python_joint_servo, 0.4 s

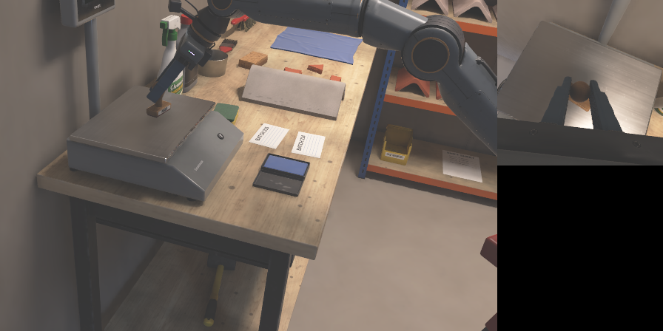R joints -40 45 49 14 55 154, 719 609 1076, 27 49 -83, 87 -49 0, 30. Torso joints 541. Camera -386 1028 1606, 73 -46 -51, -48 -87 10
arm.servo_j([-0.691, 0.780, 0.859, 0.249, 0.958, 2.692])
arm.gripper.move(0.030)
torso.move(0.541)

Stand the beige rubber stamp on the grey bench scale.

arm.servo_j([-0.685, 0.894, 0.701, 0.243, 0.990, 2.702])
arm.gripper.move(0.000)
